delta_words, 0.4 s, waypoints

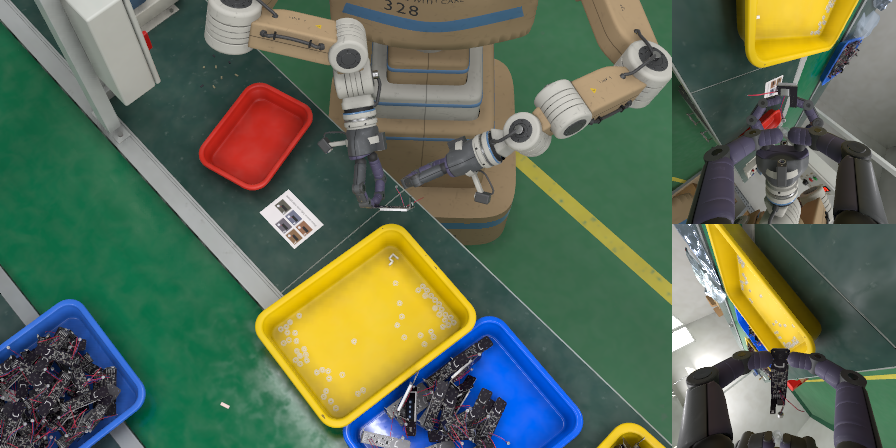R 5 1530 727, 14 57 -81, 36 73 58, 15, tips 0 -20 130, 0 11 131. L 59 1480 753, -86 50 -9, -35 -70 -62, 4, tips 0 12 130, 0 -9 130. Camera 2387, -4 91 41, 100 4 0

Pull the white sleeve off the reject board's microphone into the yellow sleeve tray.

R left 10 up 29 away 14 tipaway 3 cw 15 tipright 7 close 14t500505498i500494497 L right 25 up 20 near 8 tipnear 12 cw 8 tipright 6 close 4t500495497i500507496
